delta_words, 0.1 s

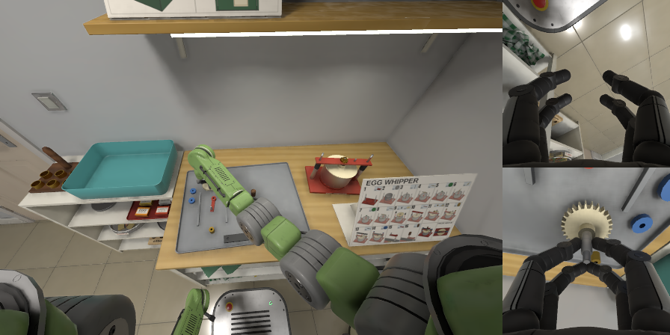R -214 691 511, -15 93 34, -91 0 -41, 9, tips 19 -12 146, 18 14 146, -18 7 145, -18 -6 145. L -260 1074 3, -23 97 -11, -45 -21 -87, 40, tips 18 28 147, 18 -28 147, -18 -28 147, -18 28 147. Base. Camera 1620, 0 77 64, 100 0 0

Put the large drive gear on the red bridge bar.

R left 1 up 17 tipaway 0 close 9t500506498i500491496m500496498r500503498 L close 1i500500500m500500500r500501500 B500500500
